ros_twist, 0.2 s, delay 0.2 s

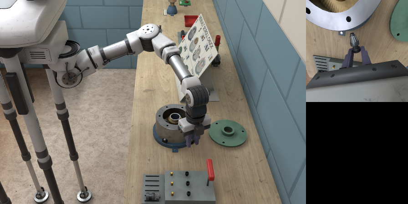R 740 -209 77, 0 0 -100, 90 43 0, 23. Base. Camera 610 -1055 957, -2 78 -63, 100 2 0

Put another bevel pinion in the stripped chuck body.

twist: {linear: {x: 0.004, y: 0.003, z: -0.002}, angular: {x: -0.01, y: 0.02, z: 0.05}}
gripper: {position: 0.010}
cmd_vel: {linear: {x: 0.000, y: 0.000}, angular: {z: 0.00}}
